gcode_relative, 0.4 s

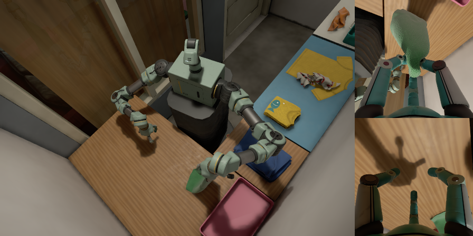R 386 -191 879, 0 -1 -100, -30 95 -1, 68, tips 0 -42 147, 36 21 147, -36 21 147. L 486 284 1173, 4 -33 -94, 79 59 -17, 5, tips 0 10 147, 12 -8 145, -5 -6 147. Base. Camera 674 439 2204, -32 -35 -88, -50 85 -16

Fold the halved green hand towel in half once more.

T2 G91 G1 X5.9 Y-42.8 Z39.0 A-5.2 B-0.9 C0.0 S29.2
